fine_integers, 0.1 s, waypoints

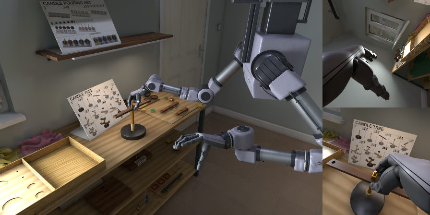R 697 -226 193, 18 36 -92, 89 -45 0, 20, tips 15 29 124, 22 64 125, 5 64 125, -12 43 56, -28 40 51. L 314 365 309, 59 53 -61, -77 13 -62, 96, tips 15 12 123, 26 -105 124, 5 -106 125, -16 -106 122, -40 -102 103. Base. Camera 302 1067 851, 14 -89 -44, -99 -17 1
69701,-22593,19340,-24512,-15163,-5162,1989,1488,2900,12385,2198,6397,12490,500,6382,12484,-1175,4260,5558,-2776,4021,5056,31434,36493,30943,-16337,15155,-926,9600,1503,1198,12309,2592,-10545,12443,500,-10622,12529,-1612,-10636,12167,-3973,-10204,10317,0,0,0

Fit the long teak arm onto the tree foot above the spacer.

69702,-22678,11719,-24574,-15082,-5185,625,1883,5909,11140,2097,4844,11914,500,4942,11810,-1160,4224,5591,-2745,3989,5078,31426,36517,31018,-16338,15155,-928,9600,1500,1194,12310,2592,-10540,12445,500,-10616,12531,-1612,-10635,12167,-3972,-10201,10319,-46,8,5
